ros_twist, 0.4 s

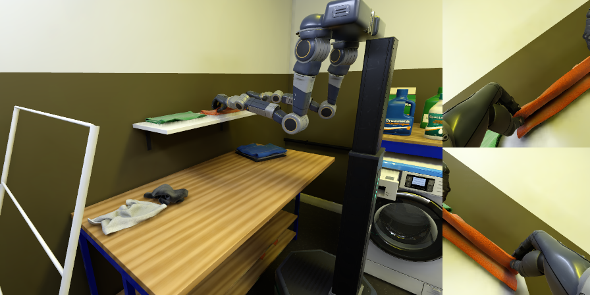R 655 -118 1199, 75 16 -64, 63 14 77, 0, tips 14 41 125, 18 53 126, 4 51 126, -13 47 121, -28 49 109. L 658 125 1195, 75 -14 -65, -64 12 -76, 1, tips 15 -32 124, 20 -48 125, 5 -48 127, -13 -47 121, -28 -49 109. Base. Camera -291 1170 1354, 64 -72 -28, -75 -66 -3

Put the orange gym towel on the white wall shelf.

right_twist: {linear: {x: 0.001, y: 0.000, z: 0.000}, angular: {x: 0.00, y: 0.00, z: 0.00}}
right_gripper: {position: 0.007}
right_thumb: {thumb_x: -0.009, thumb_y: -0.093, thumb_z: 0.031}
right_index: {index_x: 0.004, index_y: 0.073, index_z: 0.019}
right_middle: {middle_x: -0.002, middle_y: 0.047, middle_z: 0.008}
right_ring: {ring_x: -0.001, ring_y: 0.042, ring_z: 0.003}
right_little: {little_x: -0.003, little_y: 0.042, little_z: 0.003}
left_twist: {linear: {x: 0.001, y: 0.000, z: 0.000}, angular: {x: 0.00, y: 0.00, z: 0.00}}
left_gripper: {position: 0.009}
left_thumb: {thumb_x: -0.007, thumb_y: 0.075, thumb_z: 0.028}
left_index: {index_x: 0.004, index_y: -0.075, index_z: 0.021}
left_middle: {middle_x: -0.003, middle_y: -0.060, middle_z: 0.011}
left_ring: {ring_x: -0.003, ring_y: -0.043, ring_z: 0.003}
left_little: {little_x: -0.002, little_y: -0.044, little_z: 0.002}
cmd_vel: {linear: {x: 0.000, y: 0.000}, angular: {z: 0.000}}
